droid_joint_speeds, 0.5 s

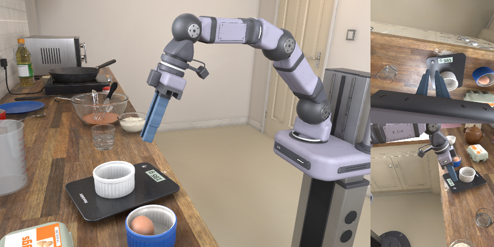R joints -11 37 52 -4 70 12, 660 98 1017, 36 0 -93, 0 100 0, 17. Torso joints 704. Camera 793 771 1278, -31 -90 -32, -95 32 2

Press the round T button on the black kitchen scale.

[-0.01, -0.15, 0.04, 0.01, 0.11, 0.00, 0.06, 0.000]
